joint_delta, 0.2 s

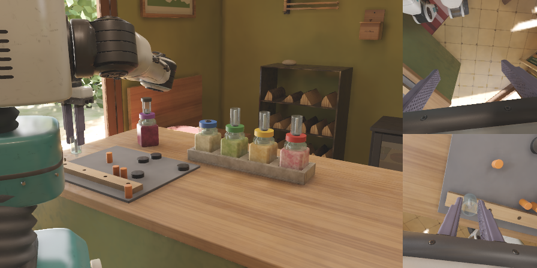R joints 71 32 -69 86 -107 99 97, 518 -177 98, 0 0 -100, -74 -68 0, 31. L joints -28 134 53 127 129 -79 63, 316 198 289, 0 0 -100, 0 100 0, 128. Torso joints 384. Base. Camera -701 -144 439, 91 -33 -27, -34 -94 0

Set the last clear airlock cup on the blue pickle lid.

R505568518526521512464497 B500500500
